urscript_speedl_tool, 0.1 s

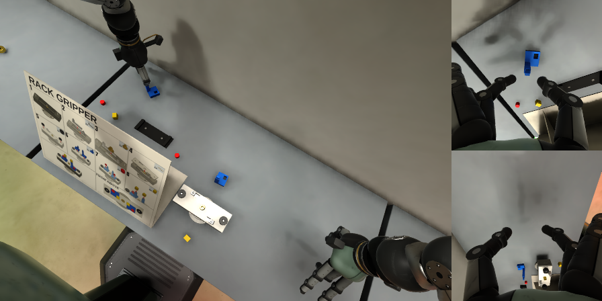R 319 575 -39, 0 100 -1, -52 -1 -85, 52, tips 0 -35 145, 23 103 129, 0 34 147, -23 103 129. L -215 639 513, 0 100 1, 50 1 -86, 36, tips 0 28 145, 23 -102 129, 0 -26 147, -23 -98 133. Base. Camera 1582, 11 93 36, 99 -11 0

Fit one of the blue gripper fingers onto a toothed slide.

speedl(in_tool([0.000, 0.000, 0.000, 0.00, 0.00, 0.00]), a=5) # right
rq_move(150) # right
set_thumb([0.000, 0.000, 0.000]) # right
set_index([0.000, 0.000, 0.000]) # right
set_middle([0.000, 0.000, 0.000]) # right
set_ring([0.000, 0.000, 0.000]) # right
speedl(in_tool([0.001, 0.001, 0.004, 0.00, 0.00, 0.00]), a=5) # left
rq_move(184) # left
set_thumb([0.000, -0.011, 0.000]) # left
set_index([0.000, 0.000, 0.000]) # left
set_middle([0.000, 0.010, 0.000]) # left
set_ring([0.000, 0.000, 0.000]) # left
set_base([0.000, 0.000, 0.00])
